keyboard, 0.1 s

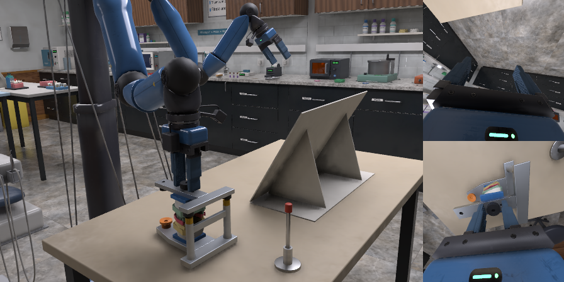R -63 293 781, 0 100 -1, 68 0 -73, 36. L 280 88 1651, 57 82 2, -39 24 89, 94. Base. Camera 439, -1 25 97, 100 4 0

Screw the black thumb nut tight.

R> q13
